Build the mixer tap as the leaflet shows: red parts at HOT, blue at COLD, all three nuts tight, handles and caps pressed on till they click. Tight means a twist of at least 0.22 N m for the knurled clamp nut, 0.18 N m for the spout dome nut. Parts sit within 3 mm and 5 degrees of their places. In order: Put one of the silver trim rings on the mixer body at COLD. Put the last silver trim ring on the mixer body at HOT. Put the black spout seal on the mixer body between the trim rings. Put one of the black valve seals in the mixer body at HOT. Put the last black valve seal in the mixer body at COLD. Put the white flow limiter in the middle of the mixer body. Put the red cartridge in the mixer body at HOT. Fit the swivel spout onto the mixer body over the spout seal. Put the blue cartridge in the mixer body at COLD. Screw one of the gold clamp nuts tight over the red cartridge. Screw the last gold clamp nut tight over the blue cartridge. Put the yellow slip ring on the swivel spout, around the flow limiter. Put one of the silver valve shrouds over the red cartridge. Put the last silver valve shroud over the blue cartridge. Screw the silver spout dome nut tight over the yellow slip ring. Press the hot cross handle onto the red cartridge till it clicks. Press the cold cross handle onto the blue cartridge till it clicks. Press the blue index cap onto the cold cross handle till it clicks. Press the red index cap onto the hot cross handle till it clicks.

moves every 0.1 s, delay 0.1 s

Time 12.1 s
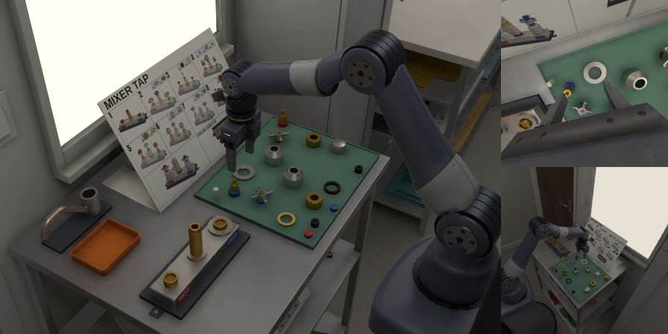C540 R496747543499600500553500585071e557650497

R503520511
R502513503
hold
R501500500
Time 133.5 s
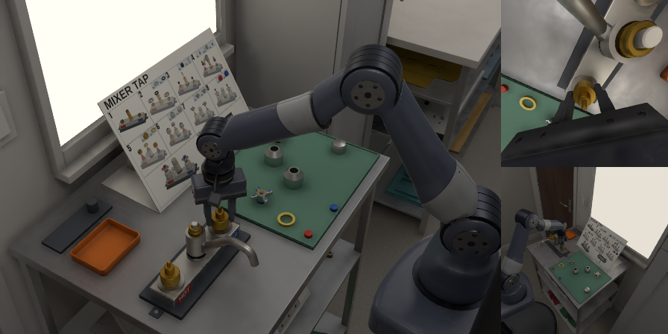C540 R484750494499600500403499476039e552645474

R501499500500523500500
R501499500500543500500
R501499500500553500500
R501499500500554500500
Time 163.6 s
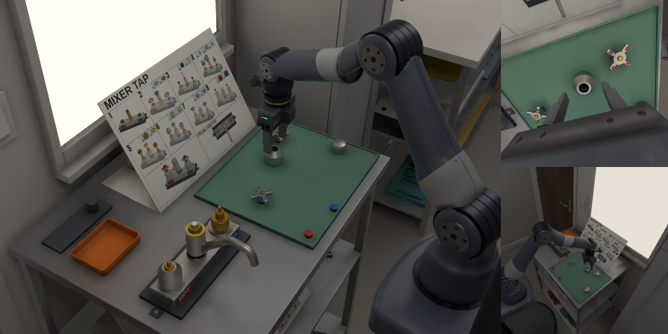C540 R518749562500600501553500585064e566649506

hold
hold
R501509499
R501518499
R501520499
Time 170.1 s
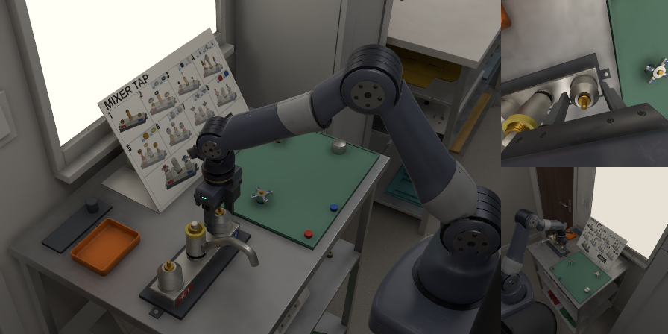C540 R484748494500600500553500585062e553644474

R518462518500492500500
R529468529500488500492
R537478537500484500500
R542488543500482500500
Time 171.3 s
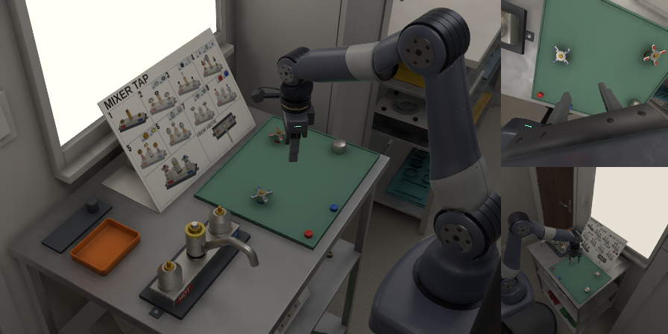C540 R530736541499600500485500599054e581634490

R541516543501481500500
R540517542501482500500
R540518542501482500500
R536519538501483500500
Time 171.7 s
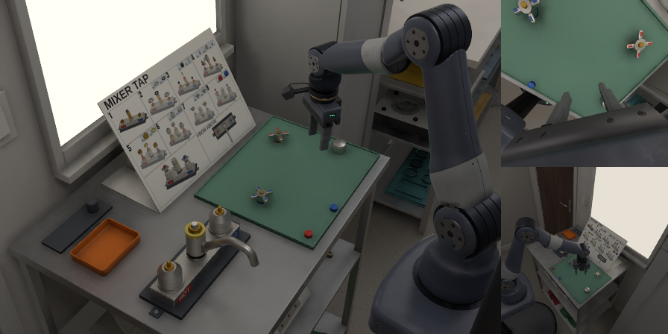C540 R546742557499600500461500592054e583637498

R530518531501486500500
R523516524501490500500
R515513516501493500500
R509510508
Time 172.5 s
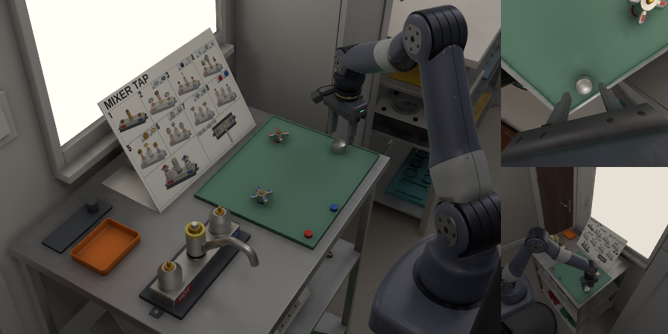C540 R562752574499600500440499580054e587643511

R500507499
R499514499
R499517499
R500516499
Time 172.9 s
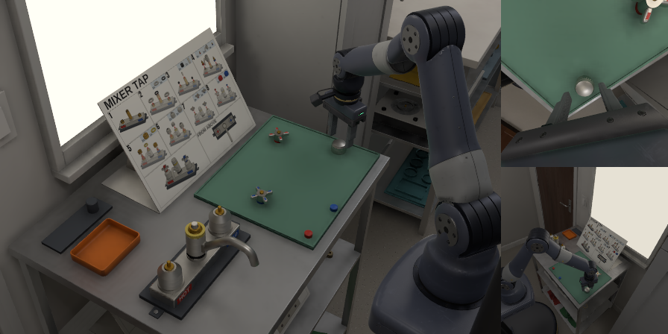C540 R562756574500600500440500580054e586645512

R501513499
R500508499
R500504499
hold
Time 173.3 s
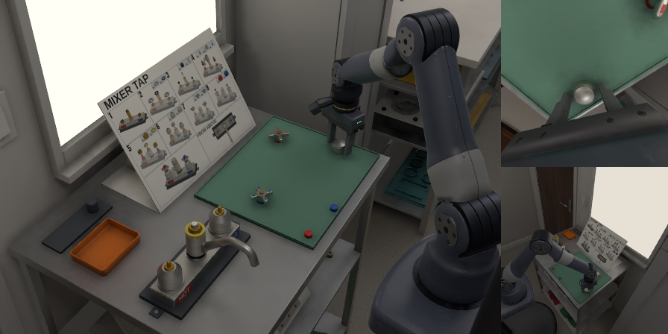C540 R561761574499600500440499580054e585647515

hold
R501500500500500500469
hold
hold
R500499499
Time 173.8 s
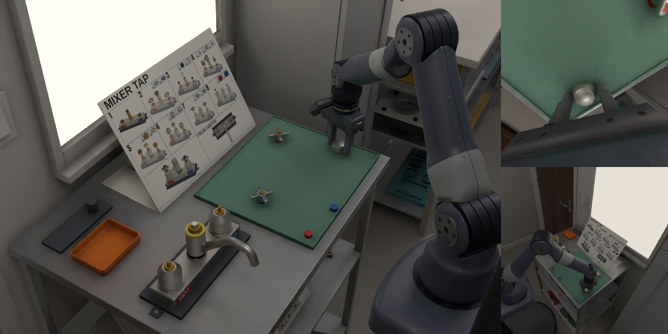C540 R561762574500600500440499580044e585647515

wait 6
R500499499
hold
hold
hold
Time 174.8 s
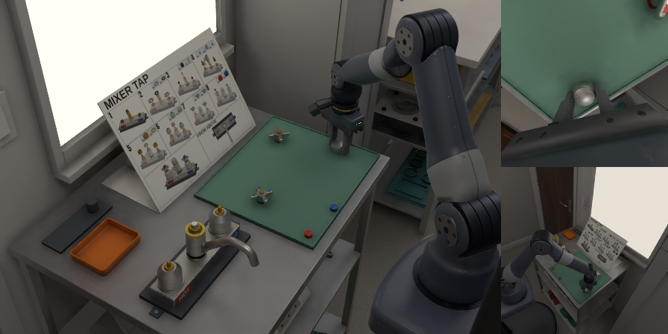C540 R561762573500600500440499580039e585647515

R495491493500496500500
R488482485500491500500
R477477472500484500500
R468476463500478500500
R464477458500475500500
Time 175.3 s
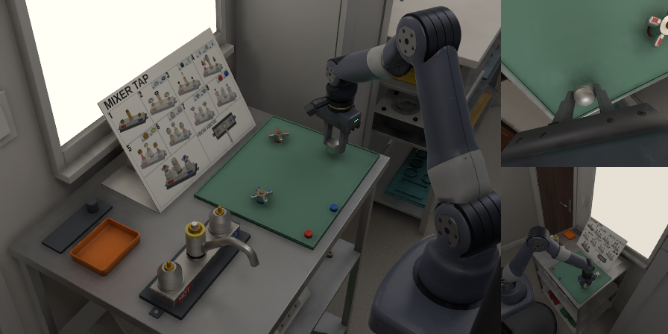C540 R555756567500600500430499571039e583643509

R462479456499474500500
R462480455499473500500
R462481456500473501500
R462482456500473501500
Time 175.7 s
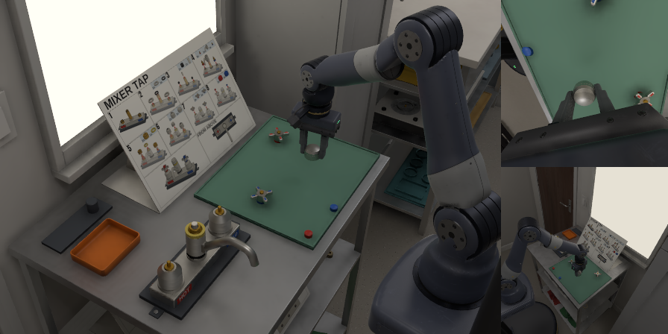C540 R539747548500600500408500539039e579637495

R462482456499473500500
R461482455499473500500
R461483455499473500500
R460484455499472501500
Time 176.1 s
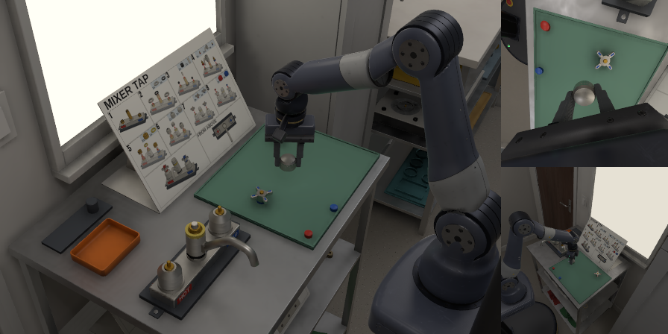C540 R519738526500600500400500494039e575634482

R461484456499472501500
R460484455500472501500
R461486455500473500500
R461487455499473500500
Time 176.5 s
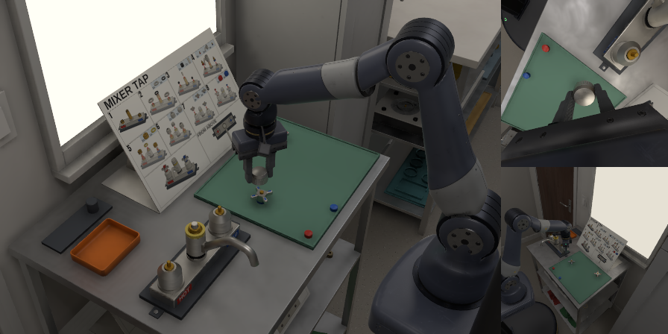C540 R504732509500600501409500458039e571634477

R460488456499473500500
R460489456499472501500
R463491457499473501500
R467494461500477500500
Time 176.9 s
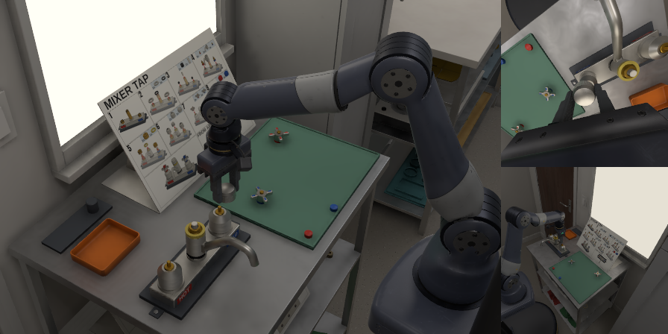C540 R484727487500600500439500421039e559639469

R472498468500481500500
R481502479499486501500
R489505487499492501500
R495504494500496501500
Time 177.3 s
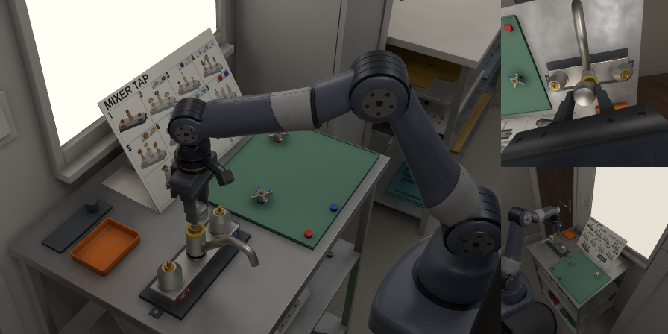C540 R473726476500600500460500408039e553643466

hold
hold
hold
hold
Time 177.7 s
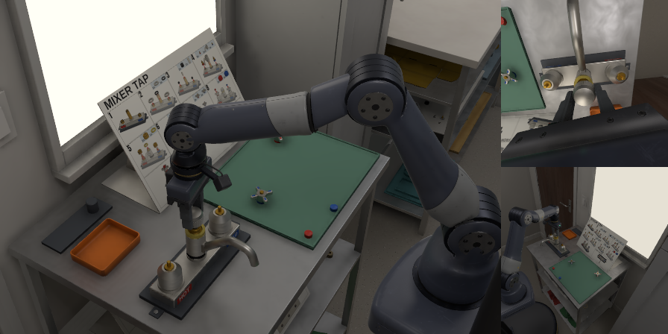C540 R471728474499600500463500407039e552644465

hold
R502499501
hold
R502498501
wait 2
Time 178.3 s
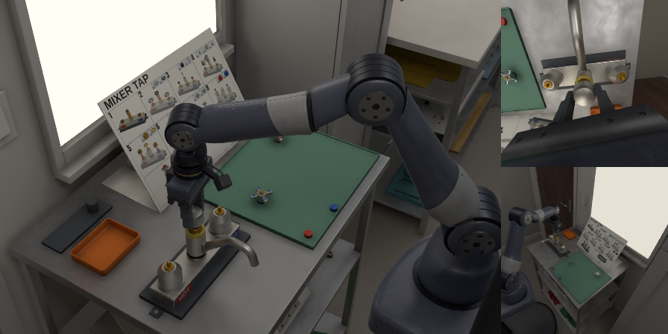C540 R472727474499600500463500407039e552644465

R501501500
R501504501
R502509501
R502511500
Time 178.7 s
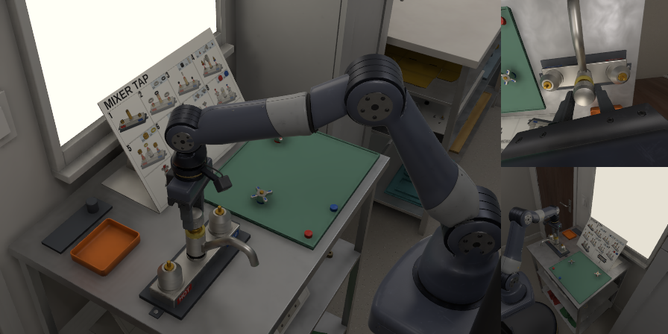C540 R472729474500600500463500407039e552644465

R501509500
R501506500
hold
R502501500500504500500
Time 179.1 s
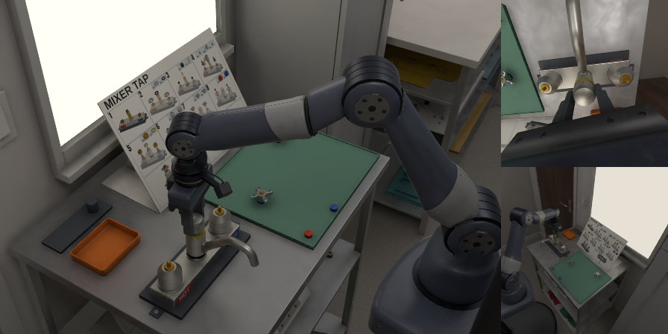C540 R472732474500600500463500407039e551645465

R502501500500525500500
R502501500500547500500
R502501500500557500500
R502501500500558500500
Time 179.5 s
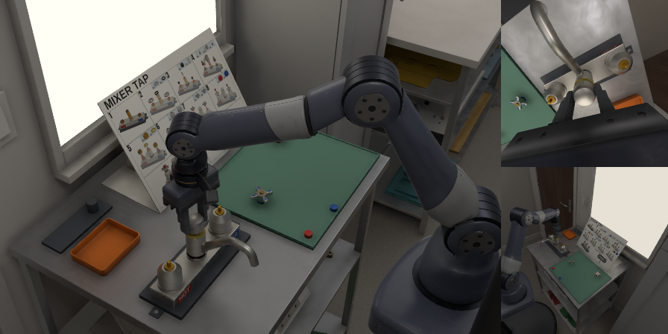C540 R472732475500600500425500433039e551645465

R501501500500560500500
R501501500500560500500
R501501500500560500500
R501501500500560500500
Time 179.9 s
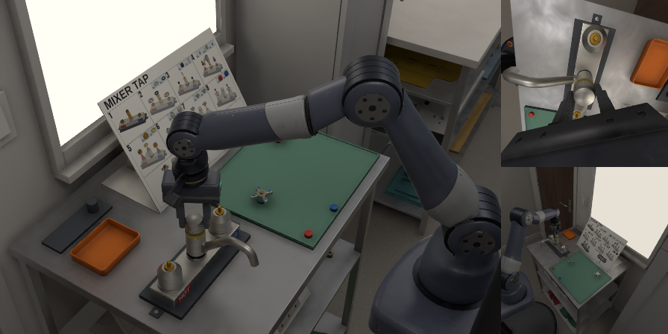C540 R472733475499600500403500526039e551645465

R501501500500560500500
R501501500500559500500
R501501500500560500500
R501501500501560500500
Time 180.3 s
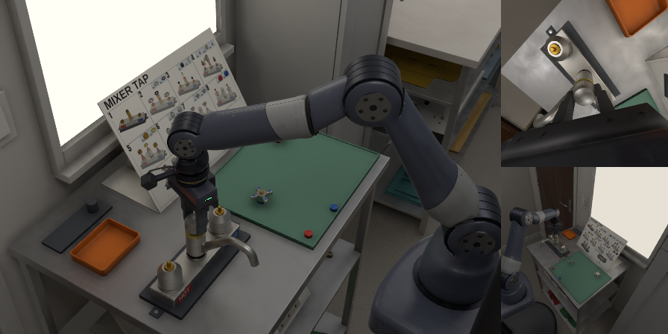C540 R472733474499600500450500587039e551645465

R500501500501559500500
R500501500500559500500
R500501500500560500500
R500501500500560500500
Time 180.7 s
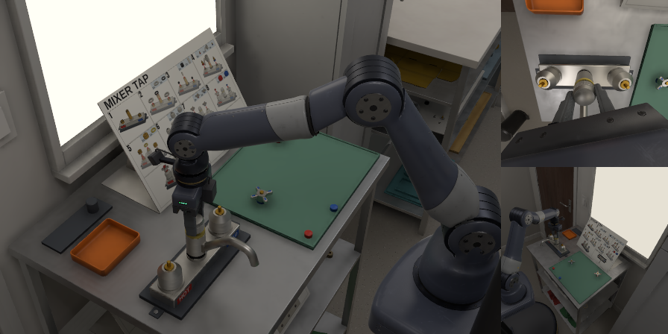C540 R472733474499600500535500594039e551645465

R500501501500560500500
R500501501501559500500
R501501501501558500500
R501501501500559500500
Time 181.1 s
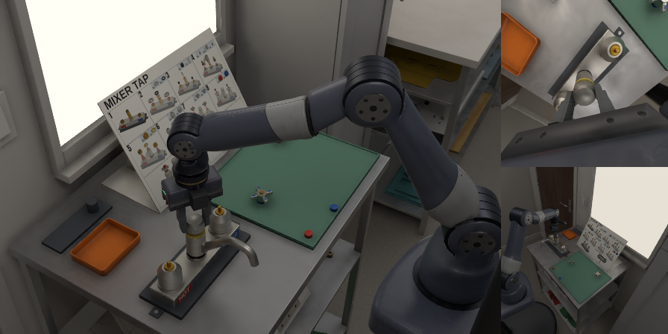C540 R472733474499600500598501522039e551645465

R501501501500560500500
R501501501500559500500
R501501501500560500500
R501501501500560500500
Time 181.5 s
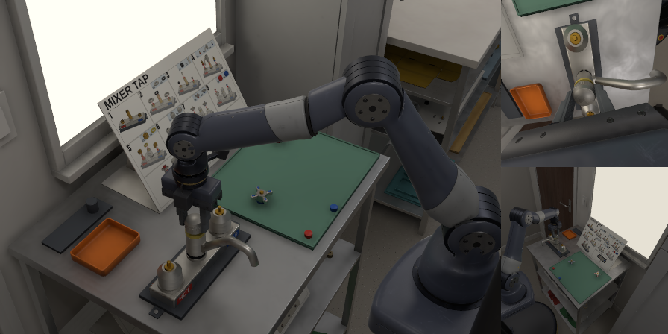C540 R472733474499600500585501447039e551645465

R501501501500560500500
R501501501500556500500
R502501501500534500500
hold
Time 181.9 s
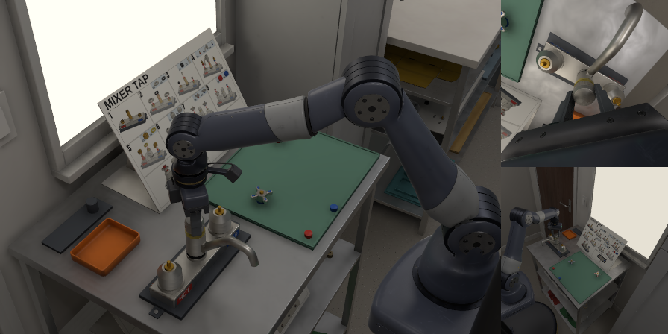C540 R472733474499600500519500402039e551645465

hold
R502501500500501500500
hold
hold
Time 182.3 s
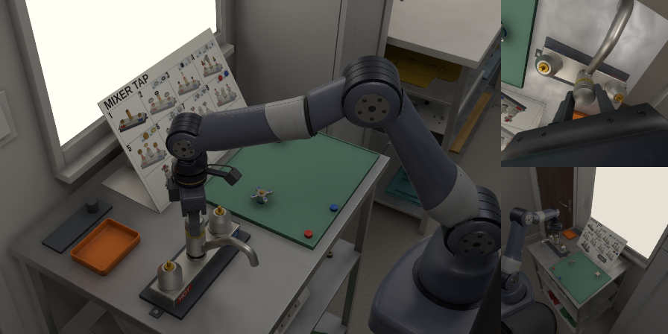C540 R472733474499600500515500401039e551645465

R502500500500500500510
R501500500500496500507
R501499500500476500500
R501499501500454500500
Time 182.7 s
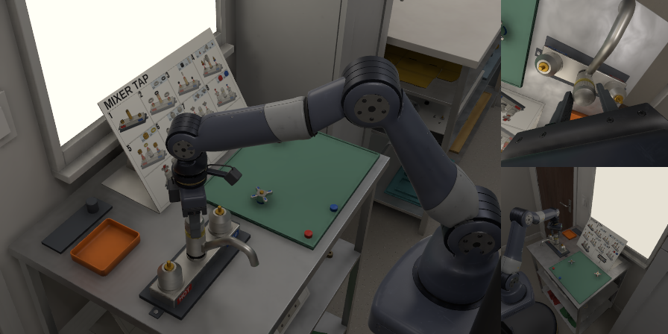C540 R472733474500600500522500402046e551645465

R502499501500444500500
R502499501500443500500
R502499500500442500500
R501499500500442500500
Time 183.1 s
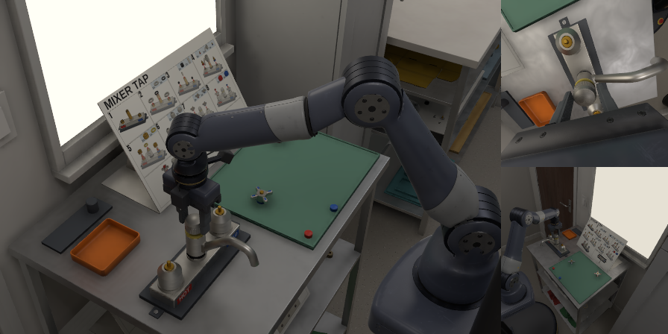C540 R472733474500600501591501460046e551645465

R501499500499441500500
R501499501499441500500
R502499501500442500500
R502499500500441500500
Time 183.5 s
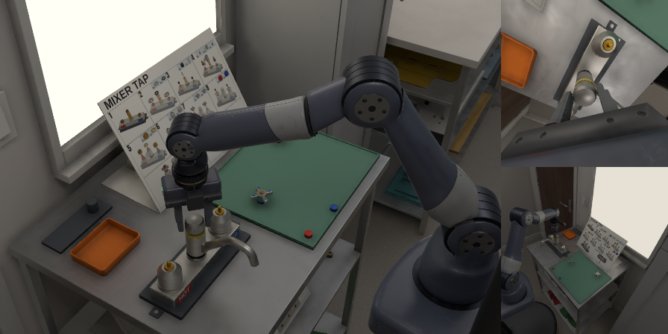C540 R472733474499600500594500535046e551645465

R501499500500441500500
R501500500500442500500
R501500500500442500500
R501499500500442500500
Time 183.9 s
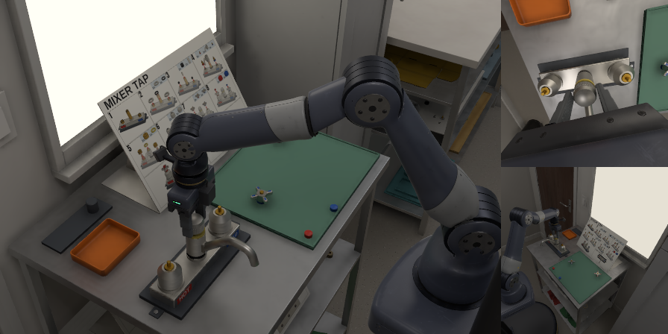C540 R472733474499600500532500595046e551645465

R501499501500442500500
R502499501500443500500
R502499501500443500500
R501499500500441500500
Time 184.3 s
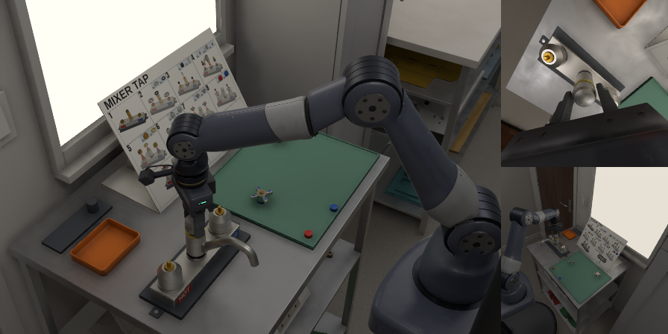C540 R472733474499600500448499585046e551645465

R501499500500441500500
R501499500500442500500
R502499500500442500500
R502500500500442500500
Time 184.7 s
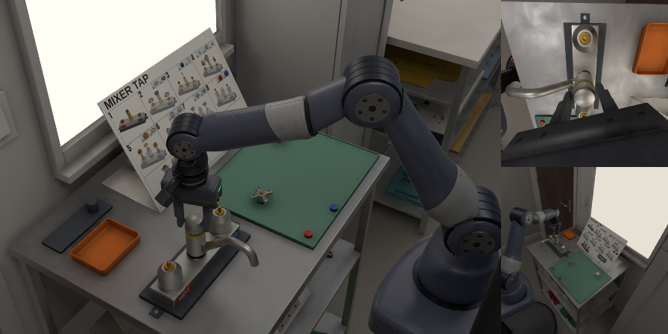C540 R472733474499600500401499515046e551645465

R501500501500441500500
R501499501500446500477
R501499500500466500500
R501499500500488500500
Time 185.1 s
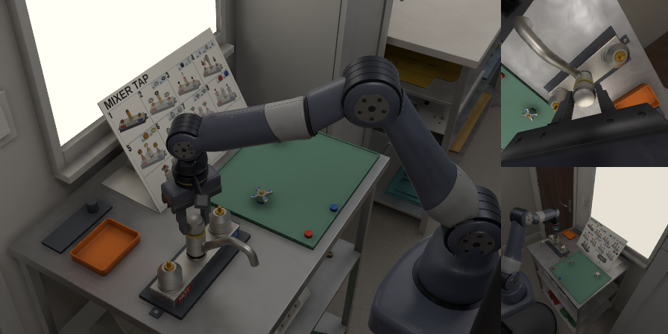C540 R472733474500600500422500438039e551645465

R501499500
R501499500500504500500
R501499500500525500500
R501499500500547500500
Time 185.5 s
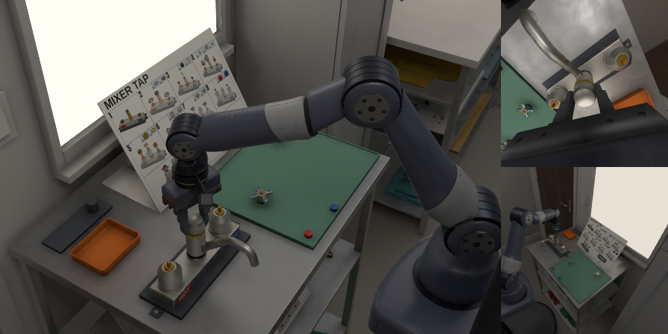C540 R472733474500600500415500447039e551645465

R501499500500556500500
R501499500500558500500
R501499500500559500500
R501499500500558500500
